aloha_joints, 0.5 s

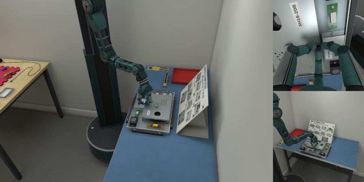R joints -34 6 87 -10 -54 -164, 423 209 71, 0 0 -100, -93 -36 0, 15, tips 0 -15 152, 14 8 152, -13 8 152. Torso joints 825. Base. Camera 1478 -144 1043, -76 21 -62, 30 95 -5
[-0.587, 0.099, 1.522, -0.175, -0.940, -2.871, 0.10, 0.000, -0.015, 0.152, 0.014, 0.008, 0.152, -0.013, 0.008, 0.152, 0.825, 0.000, 0.000, 0.000]

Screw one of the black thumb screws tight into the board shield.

[-0.691, 0.179, 1.416, -0.597, -1.231, -2.053, 0.00, 0.000, 0.003, 0.144, -0.007, -0.004, 0.140, 0.007, -0.004, 0.140, 0.825, 0.000, 0.000, 0.000]
